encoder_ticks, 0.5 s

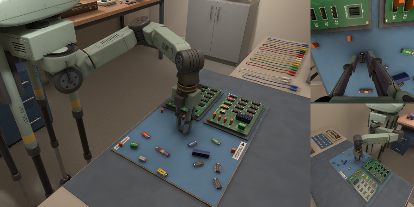R joints -65 107 84 108 72 91 -119, 683 72 35, 0 0 -100, 97 -25 0, 27. Torso joints 593. Base. Camera 877 -584 585, -35 75 -56, 90 43 1
1305,3266,3001,3279,2865,3078,689,27,593,0,0,2048

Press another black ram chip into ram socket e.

1305,3262,3007,3283,2871,3073,690,27,593,0,0,2048
